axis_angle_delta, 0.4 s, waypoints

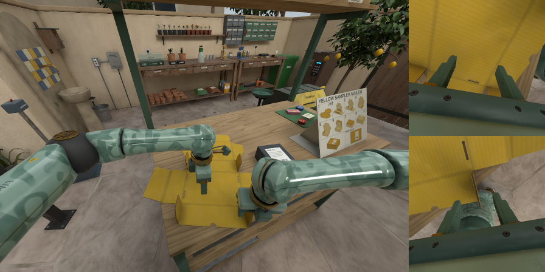R 367 -144 68, 11 0 -99, -5 -100 -1, 55. L 480 5 66, -1 -2 -100, -100 -9 1, 70. Base. Head 0 37. Camera 175 0 513, 80 0 -60, 0 -100 0

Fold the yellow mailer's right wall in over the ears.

right position: 0.1 -0.2 -0.1
left position: 1.1 -0.9 -4.2; rotation: 0.24 -0.12 -0.96 8.3
base: 0.0 0.0 0.0
